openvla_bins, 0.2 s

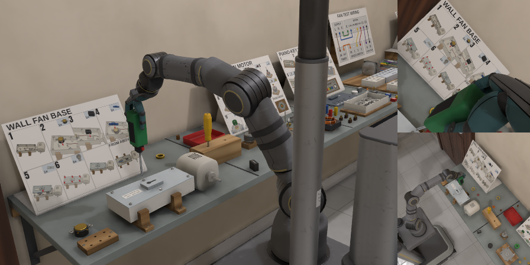R -183 -25 1301, 5 93 35, -68 -23 70, 36, tips 13 15 105, 19 63 105, 3 63 106. Base. Camera 703, -5 -93 -36

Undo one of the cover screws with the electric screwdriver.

128 128 128 128 128 128 67 128 128 128 128 128 128 128 128 128 128 128 128
